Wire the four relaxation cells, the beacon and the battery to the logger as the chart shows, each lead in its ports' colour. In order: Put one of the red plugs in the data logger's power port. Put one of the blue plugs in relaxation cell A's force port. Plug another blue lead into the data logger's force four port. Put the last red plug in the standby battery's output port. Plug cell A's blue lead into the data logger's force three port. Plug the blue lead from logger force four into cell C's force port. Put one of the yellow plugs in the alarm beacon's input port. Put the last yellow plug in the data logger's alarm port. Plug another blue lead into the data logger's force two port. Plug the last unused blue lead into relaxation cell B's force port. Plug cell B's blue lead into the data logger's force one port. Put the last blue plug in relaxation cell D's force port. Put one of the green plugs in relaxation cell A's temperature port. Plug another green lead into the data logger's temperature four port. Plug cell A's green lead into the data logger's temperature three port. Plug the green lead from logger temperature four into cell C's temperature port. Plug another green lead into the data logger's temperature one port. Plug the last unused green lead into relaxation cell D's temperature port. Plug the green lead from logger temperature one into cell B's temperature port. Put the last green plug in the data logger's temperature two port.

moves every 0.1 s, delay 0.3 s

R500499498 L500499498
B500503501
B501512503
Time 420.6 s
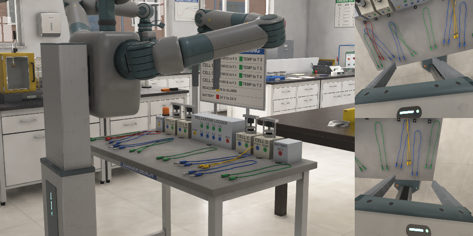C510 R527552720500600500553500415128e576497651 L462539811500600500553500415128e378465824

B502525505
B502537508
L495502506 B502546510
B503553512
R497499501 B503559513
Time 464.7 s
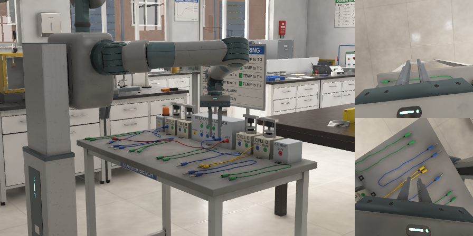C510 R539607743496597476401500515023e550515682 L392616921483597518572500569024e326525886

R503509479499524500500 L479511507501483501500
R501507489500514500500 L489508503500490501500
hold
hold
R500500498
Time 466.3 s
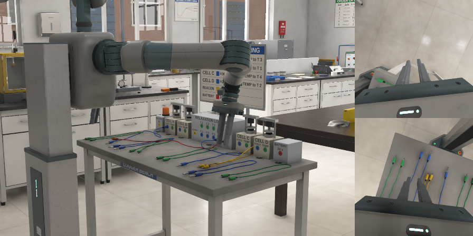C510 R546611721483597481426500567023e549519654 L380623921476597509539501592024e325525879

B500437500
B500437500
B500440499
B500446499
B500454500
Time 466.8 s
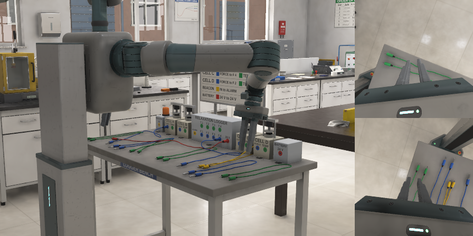C510 R566611695483597481426500567023e567519630 L400622895476597510539500592024e344525855

L498500501 B500464500
B500476499
B500489499
hold
hold
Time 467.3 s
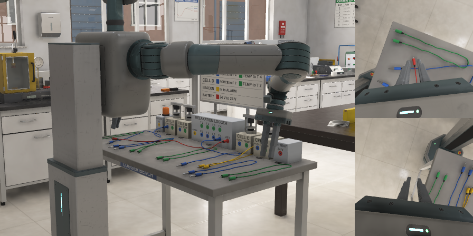C510 R582611674482597482426499568023e584519608 L416621875476596511539500592024e360525833

hold
hold
hold
hold
hold
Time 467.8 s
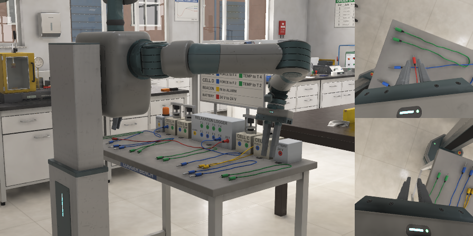C510 R582611674483597481426500568023e585519606 L416622875476597510539500592024e362525831

hold
L498509500500499500500
L498519500
L497527501500498500500
L497530501500498500500
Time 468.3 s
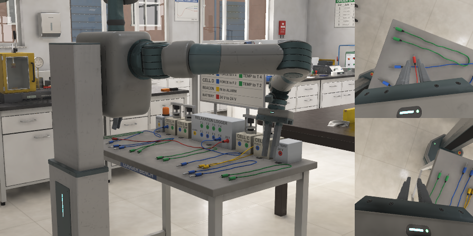C510 R582611673482597481426500568023e585519605 L417622874476597510539500592024e362525831

L498528501
L498525500
L499519499
L499512498
L500506499
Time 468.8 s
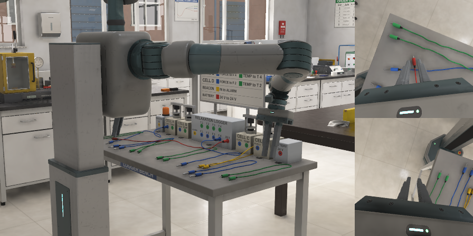C510 R582611673482597481426500568023e585519605 L416633875475597509537500593024e365527833

hold
hold
L500500499500500499477
hold
hold
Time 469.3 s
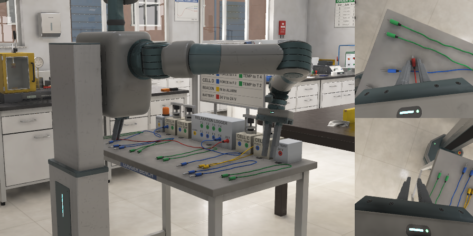C510 R582611673482597481426500568023e585519605 L416637875476597509537500593024e367529833

L499500499500500500500
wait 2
L500497499
L501494498
L504489495500501500500
L509485491500502500500
L516482485500505500500
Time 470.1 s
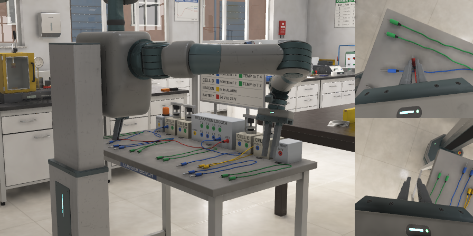C510 R582611673482597481426500568023e585519606 L416637875476597509537500593012e367529833

L523481480500507500500
L531482474500509500500
L537483468500511500500
L544484462500514500500
L550484457500517500500e528500511
